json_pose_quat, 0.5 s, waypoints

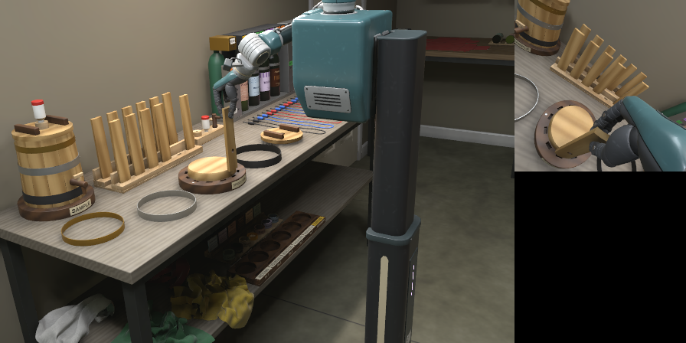R 475 -164 235, 0 0 -100, 99 -11 0, 7, tips 15 33 125, 24 54 126, 6 55 125, -11 43 56, -22 42 51. Base. Camera -405 1152 676, 47 -80 -37, -87 -49 -4
{"arm": {"position": [0.475, -0.164, 0.235], "rotation": [0.001, -0.744, -0.669, -0.001], "gripper": 0.007, "thumb": [0.015, 0.033, 0.125], "index": [0.024, 0.054, 0.126], "middle": [0.006, 0.055, 0.125], "ring": [-0.011, 0.043, 0.056], "little": [-0.022, 0.042, 0.051]}, "base": [0.000, 0.000, 0.000]}

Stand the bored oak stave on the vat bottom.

{"arm": {"position": [0.476, -0.164, 0.213], "rotation": [0.000, -0.746, -0.666, 0.000], "gripper": 0.000, "thumb": [0.018, 0.050, 0.120], "index": [0.022, 0.045, 0.123], "middle": [0.006, 0.050, 0.122], "ring": [-0.010, 0.043, 0.056], "little": [-0.022, 0.041, 0.052]}}
